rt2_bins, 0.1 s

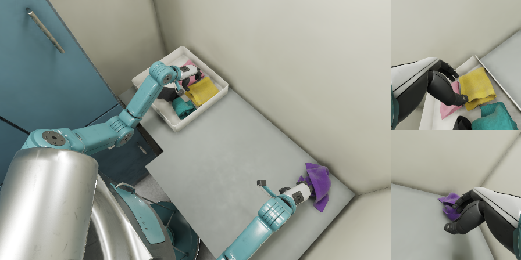R 583 -251 901, 30 19 -94, 88 -44 19, 45, tips 15 17 125, 21 76 125, 4 77 125. L 603 332 939, 13 2 -99, -98 -12 -14, 52, tips 15 -13 124, 21 -80 125, 4 -80 125. Base. Camera 258 -181 1744, 23 37 -90, 76 -64 -7

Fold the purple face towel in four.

0 130 119 124 139 121 107 137 128 128 128 128 128 128 128 128 128 128 128 128 128 128 128 118 128 128 128 128 128 128 128 128 128 128 128 128
